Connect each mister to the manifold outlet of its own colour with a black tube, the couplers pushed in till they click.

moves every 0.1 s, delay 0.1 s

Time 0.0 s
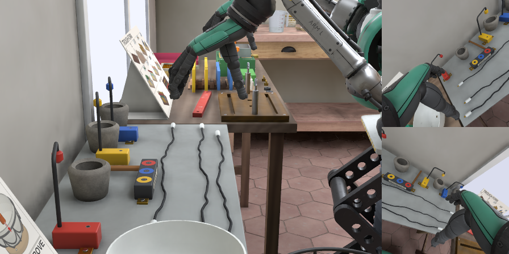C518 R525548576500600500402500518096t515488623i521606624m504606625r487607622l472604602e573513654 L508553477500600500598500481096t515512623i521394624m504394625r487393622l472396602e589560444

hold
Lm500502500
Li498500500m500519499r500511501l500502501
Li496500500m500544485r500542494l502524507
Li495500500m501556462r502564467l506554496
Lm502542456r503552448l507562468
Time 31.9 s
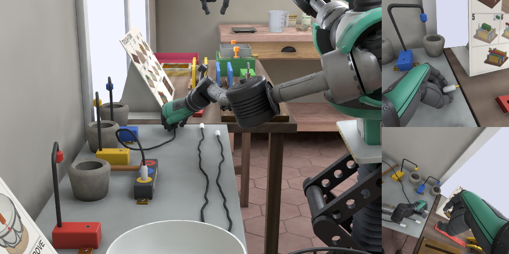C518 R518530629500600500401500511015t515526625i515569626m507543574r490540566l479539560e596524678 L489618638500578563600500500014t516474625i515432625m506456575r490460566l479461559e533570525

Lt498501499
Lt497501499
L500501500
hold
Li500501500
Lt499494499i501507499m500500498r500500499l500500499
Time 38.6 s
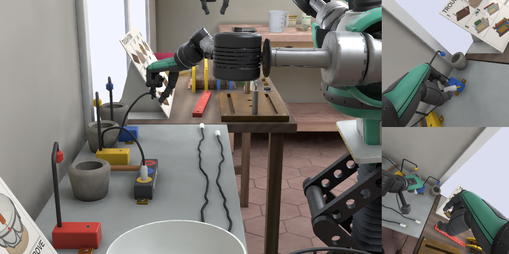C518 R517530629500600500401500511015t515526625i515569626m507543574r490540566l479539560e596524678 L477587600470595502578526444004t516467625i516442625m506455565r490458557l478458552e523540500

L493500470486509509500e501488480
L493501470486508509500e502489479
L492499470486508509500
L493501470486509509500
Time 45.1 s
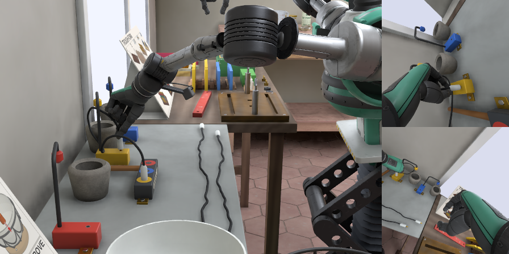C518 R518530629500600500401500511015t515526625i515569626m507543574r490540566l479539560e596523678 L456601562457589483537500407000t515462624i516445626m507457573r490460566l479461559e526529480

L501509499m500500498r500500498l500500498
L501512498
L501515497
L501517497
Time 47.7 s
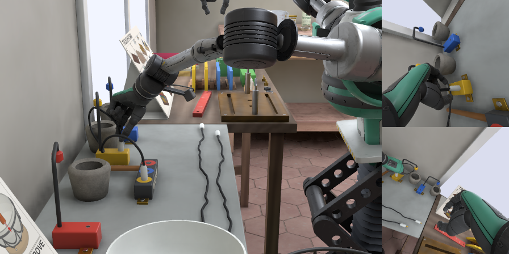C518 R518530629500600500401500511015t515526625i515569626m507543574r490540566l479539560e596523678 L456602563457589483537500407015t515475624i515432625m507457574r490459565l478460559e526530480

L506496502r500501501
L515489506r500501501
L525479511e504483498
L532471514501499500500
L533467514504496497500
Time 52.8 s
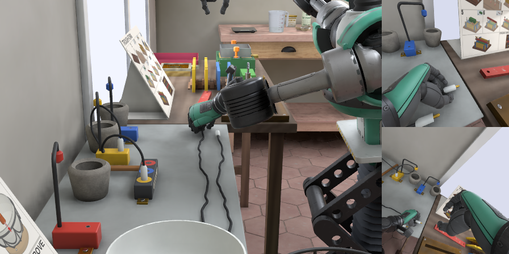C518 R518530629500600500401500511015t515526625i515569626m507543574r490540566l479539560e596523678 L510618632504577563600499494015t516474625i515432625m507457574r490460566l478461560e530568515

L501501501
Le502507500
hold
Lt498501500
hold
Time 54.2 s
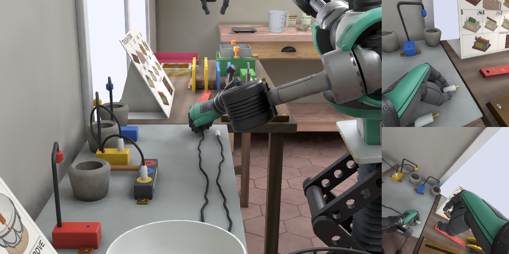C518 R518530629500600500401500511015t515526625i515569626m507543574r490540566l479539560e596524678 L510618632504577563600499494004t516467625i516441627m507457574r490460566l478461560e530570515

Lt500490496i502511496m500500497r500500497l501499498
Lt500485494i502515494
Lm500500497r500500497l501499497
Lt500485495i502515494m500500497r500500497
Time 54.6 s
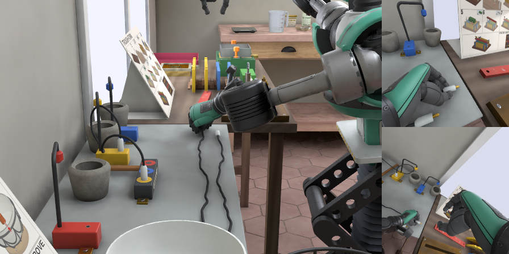C518 R518530629500600500401500511015t515526625i515569626m507543574r490540566l479539560e596524678 L510618632504577563600499494002t516466624i516442626m507456571r490460563l479460557e530570515

Lm500500497r500500497l501500498
Lm500500497r500500497l500500498
hold
L501499500m500500497r500500497l500500498
L500495500
L500488500t500487496i502513496m500500497r500499498l500499498
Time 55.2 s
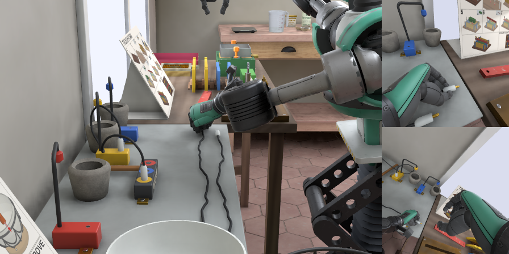C518 R518530629500600500401500511015t515526625i515569626m507543574r490540566l479539560e596524678 L510618632504577563600499494002t516466624i516442625m507456567r490460559l479460554e530570515

L497475499497502502500t500492498i501508498m500500497l500499498
L494466498494504505500t500493498i501507498m500499498
L493466497491507508500i501509497r499498499l500499499
L494472498488508509500i501508497m500500501r499498500
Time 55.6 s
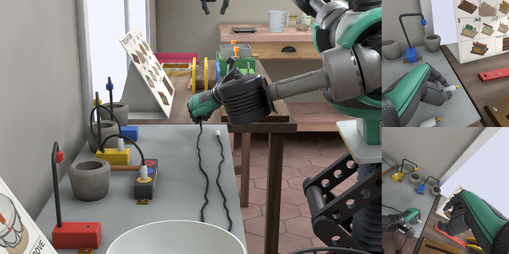C518 R518530629500600500401500511015t515526625i515569626m507543574r490540566l479539560e596524678 L509607631503581559599504491003t516466624i516441626m507456564r491459557l478459552e527563515

L493476498487509510500l500500501e497482506
L493476499487509510500i501507498r500500501e498483506
L491477498487509510500
L489479497486509510500
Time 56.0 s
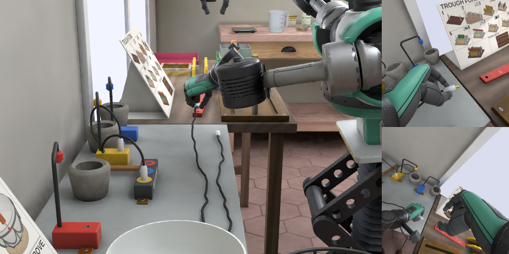C518 R518530629500600500401500511015t515526625i515569626m507543574r490540566l479539560e596524678 L506598630497590543596515476003t516467624i516441626m507456565r490458558l478459553e526555517

L486481495486509510500
L485484494487510510500
L483487493487510510500
L482490492487509511500
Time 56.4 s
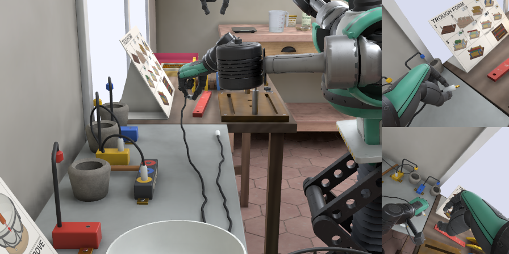C518 R518530629500600500401500511015t515526625i515569626m507543574r490540566l479539560e596524678 L499591627488596526589522460003t516467624i516441626m507456565r490458558l478459553e525547518

L481493492487509511500
L481496492487509510500e500497500
L480498491487509510500
L480499491487509510500t501492498i501509497e500502500
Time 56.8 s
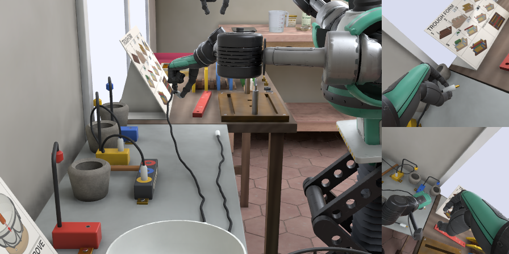C518 R518530629500600500401500511015t515526625i515569626m507543574r490540566l479539560e596523678 L491589623475596510579526444003t516467624i516441626m507456565r490458558l478459553e525544518

L480499491487509511500t501493498i501508497e500503500
L481500491487509511500t501492498e499502500
L480501491486509511500i501507498e500502499
L480501491486509510500t500492498e500505499
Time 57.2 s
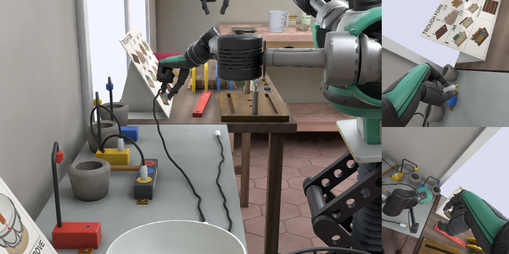C518 R518530629500600500401500511015t515526625i515569626m507543574r490540566l479539560e596524678 L483588620463593499568526431003t517467625i516442625m507456565r490458558l478459553e525544518

L481501492487509510500e500502499
L481503491487509510500i501509497e500504498
L480503491487509510500t499493498i501508497e500507498
L480505491487509510500e500510498
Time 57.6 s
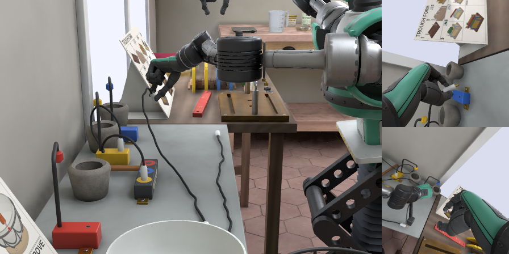C518 R518530629500600500401500511015t515526625i515569626m507543574r490540566l479539560e596523678 L473589615447584486553519417003t517466625i516441626m507456565r490458558l478459553e525546518

L481509492487509511500e500511499
L481510492487510511500i501507498e500508499
L482512493486510510500e501509500
L483513494487509510500e502511501
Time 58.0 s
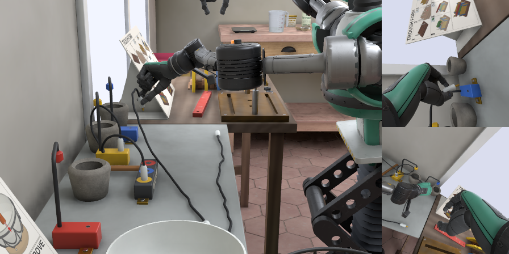C518 R517530629500600500401500511015t515526625i515569626m507543574r490540566l479539560e596524678 L464592612433571480538510408003t517467625i516441625m507456565r490458558l478459553e525550517

L487512496489507508500e503512500
L491509496492505506500e502509500
L495504498496503504500
hold
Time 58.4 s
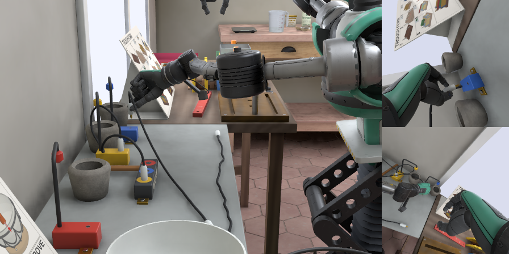C518 R517530629500600500401500511015t515526625i515569626m507543574r490540566l479539560e596523678 L459596610424561477530501404003t517467625i516441626m507456565r490458558l478459553e526554518

hold
hold
hold
hold
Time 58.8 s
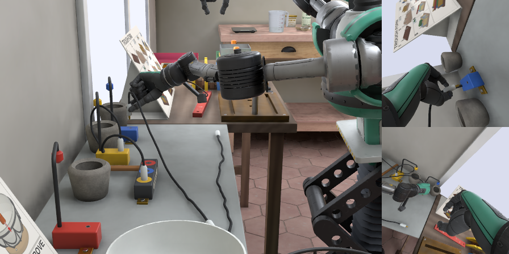C518 R518530629500600500401500511015t515526625i515569626m507543574r490540566l479539560e596523678 L458596610423559477528500404003t517467625i516441626m507456565r490458558l478459553e526554518

L501509500
L502517500e503513501
L502517500e503516501
L501510500e503513501
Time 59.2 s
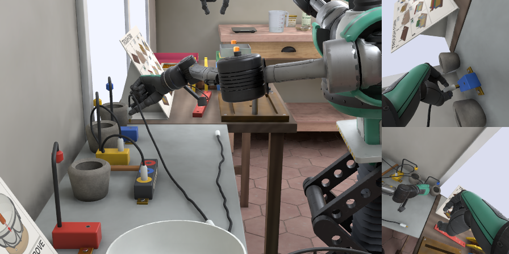C518 R518530629500600500401500511015t515526625i515569626m507543574r490540566l479539560e596524678 L459601610423560477529501404003t517467625i516441626m507456565r490458558l478459553e527558518

L500506500
L500504500
L501505500
L500504500
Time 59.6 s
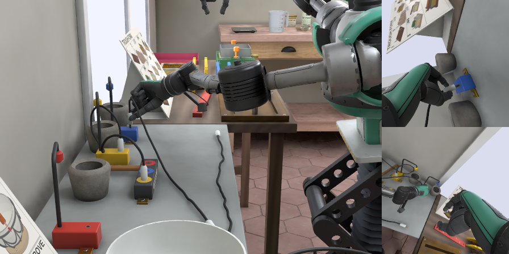C518 R518530629500600500401500511015t515526625i515569626m507543574r490540566l479539560e596523678 L459603610423560477529501404003t517467625i516441626m507456565r490458558l478459553e528560518

L499502501
L499502502
Lt501491497i502509497
Lt501490497i502511497m500500499r500499499l501500499
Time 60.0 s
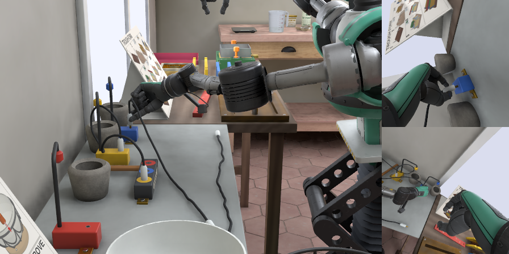C518 R518530629500600500401500511015t515526625i515569626m507543574r490540566l479539560e596523678 L459604611423560477529501404003t515466624i516441626m507456565r490458558l478459553e528561519

Lt502489497i502512496r500499498l500499499
Lt502487496i502514495m500499498
Lt502486496i502515495l500499499
Lt503482494i503518493
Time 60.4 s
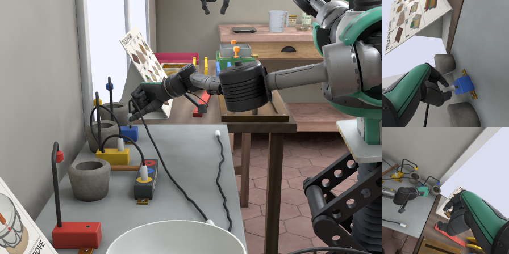C518 R518530629500600500401500511015t515526625i515569626m507543574r490540566l479539560e596523678 L459604611423559477529501404003t515466624i516442625m507455563r490457557l478458552e528561519

L500503499t504473489i505526488l501500500
L500505498t505470487i506528486
L499507497i506529486
L499508497
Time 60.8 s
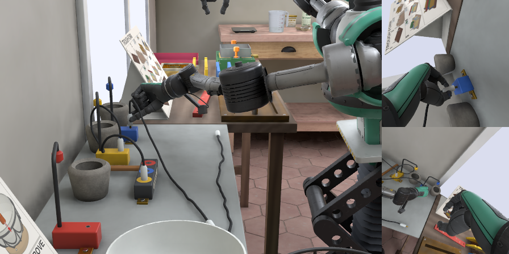C518 R518530629500600500401500511015t515526625i515569626m507543574r490540566l479539560e596523678 L459605611423559478528501404002t515465624i516442626m507455563r490457556l478458551e528561519

L499508497
hold
hold
hold
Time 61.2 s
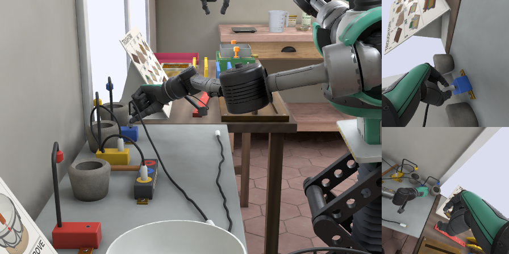C518 R518530629500600500401500511015t515526625i515569626m507543574r490540566l479539560e596523678 L459606611422559478528501404001t515465624i516442626m507455563r490457556l478458551e528562519

hold
L499502499t503485495i503516494
L500499500500500499500t501500500i500501500
L499497499502500494500t500501500i500499500
L497494498503500488500t500501500i500498500
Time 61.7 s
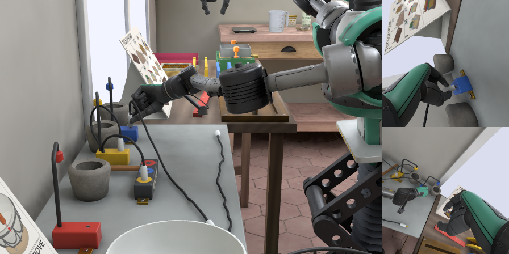C518 R518531629500600500401500511015t515526625i515569626m507543574r490540566l479539560e596523678 L459605611424562478528501404004t515467624i516441626m507455563r490457556l478458551e528561518

L496492498504500485500t500501499i500498499
L496491499505500485500t500502500i500498500
L497492499505500484500t499505500i499495500m500502503r500501502l500502502
L497492499505500484500i499496500m500501503r500503504l500501503e498487503
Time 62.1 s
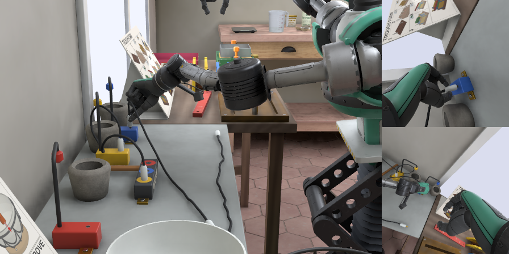C518 R518530629500600500401500511015t515526625i515569626m507543574r490540566l479539560e596523678 L458603610437576482529501404007t516469624i516438626m507455563r490457556l478458551e527559518

L496492499505500485500t500502500m499501507r500502506l501502506e498484504
L496492498504500486500m499499505r500501503l500501505e499485505
L498495499503500491500m500500504r500500502l500500503e500491504
Lm500500502r500500502l500500502
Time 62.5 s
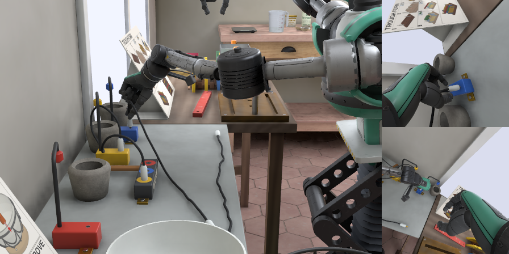C518 R517530629500600500401500511015t515526625i515569626m507543574r490540566l479539560e596523678 L457601610455589487529500404011t515471624i515435626m506456570r490460562l478460557e527553520

Lm500500502
Lm500500502r500500502
Lt500498500i501504500m500500504r500500503l501501501
L499500499t500496500i501506500
L498500498t500496500
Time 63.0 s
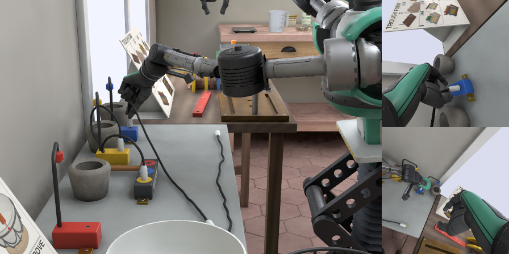C518 R518530629500600500401500511015t515526625i515569626m507543574r490540566l479539560e596523678 L457601610455589487529501404009t515470624i515436626m507456573r490460565l479461559e527553520

L498500498t499496500i500506500
Lt499496500i500506500
Lt500496500i501506500
Lt500496500i501506499
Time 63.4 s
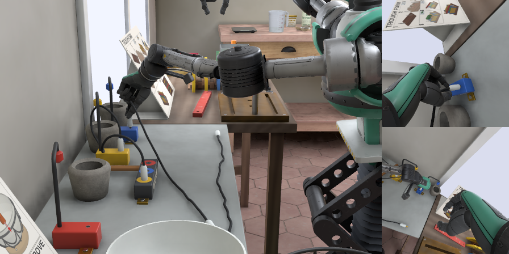C518 R518530629500600500401500511015t515526625i515569626m507543574r490540566l479539560e596523678 L457601610455589487529501404001t515466624i516443626m506456575r490460566l479461559e527553520

Lt500496500i500501499
Lt500499500i500502499
Lt501489497i502513496m500500498r500500499l500500499
L501500501t503479491i505524490m500500497r500500497l500500498
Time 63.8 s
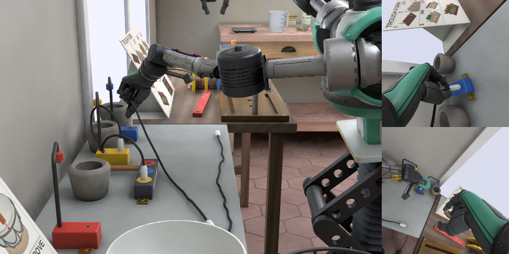C518 R518530629500600500401500511015t515526625i515569626m507543574r490540566l479539560e596523678 L457601610455589487529501404000t515463624i516445626m506456574r490460566l479461559e527553520

L502501502t504471486i506531484m500500497l501500497
L502503502m500500497r500500497
L501506500m500500497r500500497l501499497
L501508499499500499500m500500497r500500497
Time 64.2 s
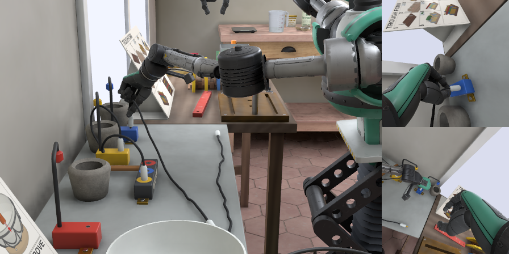C518 R518530629500600500401500511015t515526625i515569626m507543574r490540566l479539560e596523678 L457601610455588488529501404000t514460623i517449625m507456570r490460562l479461556e527553521

L501510498t504475488m500500497r500500497l500500498
Lm500500497r500500497l500500498
L499510498m500500497l500500498
Lm500500497r500499497l500499498
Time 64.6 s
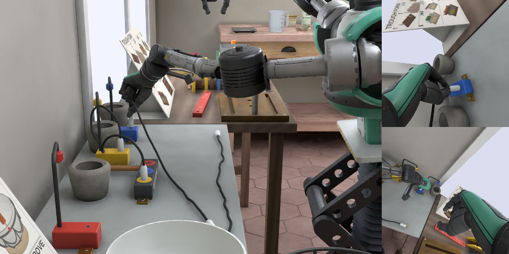C518 R518530629500600500401500511015t515526625i515569626m507543574r490540566l479539560e596523678 L457601610455588487528501404000t514460623i517449625m507456566r491460559l479460553e527553521

hold
Lm500499498l500499499
hold
L500509499i505527485m500499499r499499499
L500505499t503483493i503519491m500500501r499500501l500500501
L500501500500500500500t502499499i501501498m500502504r500501504l501502503
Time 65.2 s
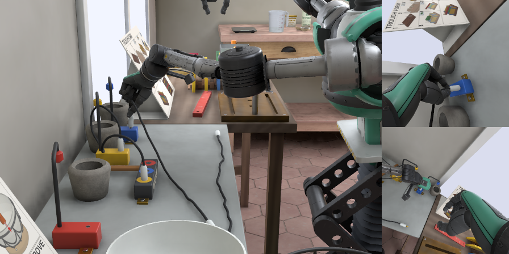C518 R518530629500600500401500511015t515526625i515569626m507543574r490540566l479539560e596523678 L457601610455588487528501404000t514460623i517449625m507455564r490459557l478459552e527553521

L500500500t501510501i498488500m500501509r500501507l500501505
Lt500512501i497486500m500501509l500501504
L501500500499500499500t500512501i497486500r500500504l500500503
L500499500t500506501i499494501r500500502
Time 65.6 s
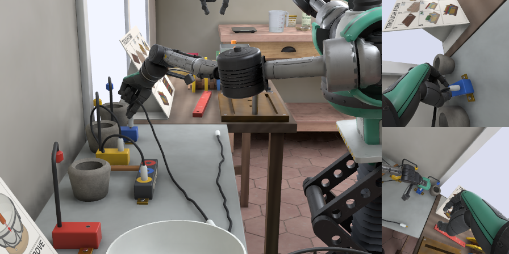C518 R517530629500600500401500511015t515526625i515569626m507543574r490540566l479539560e596523678 L457601610455589487528501404007t515469624i516437625m507457573r490460563l478461557e527553520

Lt500501500i500499500r500500502l500500502
Lr500500502
Li500502500l500500502
Ll501500501
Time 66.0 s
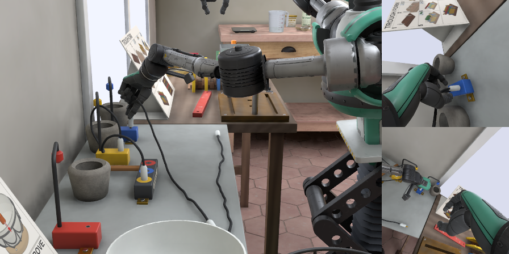C518 R517530629500600500401500511015t515526625i515569626m507543574r490540566l479539560e596523678 L457601610456589487528500404011t515472624i515435625m507457574r490460566l478461559e527553521

Lt500498500
L502500499t500496500i500505500
L503500498
Lt500496500i500505500
Lt500497500i501505500
